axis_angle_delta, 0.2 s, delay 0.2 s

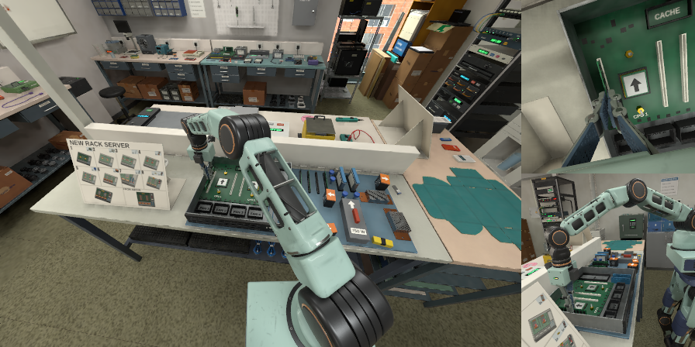R 576 373 70, 0 0 -100, -15 -99 0, 2. Base. Head -1 47. Camera 0 134 697, 68 -1 -73, -2 -100 0

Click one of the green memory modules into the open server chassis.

position: 0.0 -0.1 -1.6; gripper: 0.0
base: 0.0 0.0 0.0
